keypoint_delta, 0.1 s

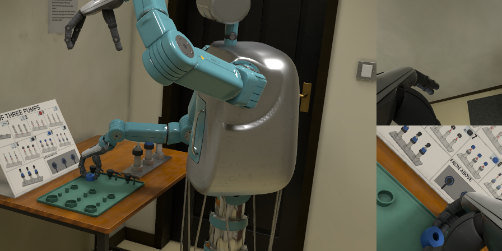R -332 736 1904, 0 100 0, -92 0 39, 33, tips 15 22 124, 21 70 126, 4 70 126. L -221 156 1294, 0 100 0, 99 0 11, 96, tips 15 12 123, 21 -106 124, 4 -106 125. Base. Camera 761, 2 26 97, 100 -7 0

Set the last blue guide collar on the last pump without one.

R500500500493500503508500497t500504500i500494500m500495500 L500500500 B500500500
